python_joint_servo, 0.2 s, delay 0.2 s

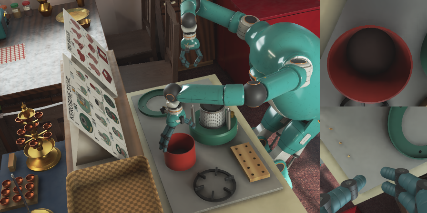R joints 124 78 -68 122 111 -97 100, 419 -184 200, 1 0 -100, 90 -45 1, 20, tips 0 -19 146, 12 18 146, -12 18 146. L joints 126 63 -93 72 -72 87 -118, 623 248 132, -1 0 -100, -89 -46 1, 126, tips 0 89 137, 12 -87 138, -12 -88 138. Torso joints 356. Base. Camera 906 1477 1245, -14 -79 -60, -96 26 -11
right.servo_j([2.157, 1.365, -1.189, 2.123, 1.946, -1.686, 1.747])
right.gripper.move(0.020)
right.move_thumb(0.000, -0.019, 0.146)
right.move_index(0.012, 0.018, 0.146)
right.move_middle(-0.012, 0.018, 0.146)
left.servo_j([2.201, 1.101, -1.624, 1.253, -1.263, 1.511, -2.065])
left.gripper.move(0.126)
left.move_thumb(0.000, 0.089, 0.137)
left.move_index(0.012, -0.087, 0.138)
left.move_middle(-0.012, -0.088, 0.138)
torso.move(0.356)
base.move(0.000, 0.000, 0.000)

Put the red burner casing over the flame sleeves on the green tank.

right.servo_j([2.158, 1.364, -1.190, 2.122, 1.946, -1.686, 1.748])
right.move_middle(-0.012, 0.019, 0.146)
left.servo_j([2.190, 1.103, -1.625, 1.246, -1.268, 1.501, -2.075])
left.move_middle(-0.012, -0.088, 0.137)
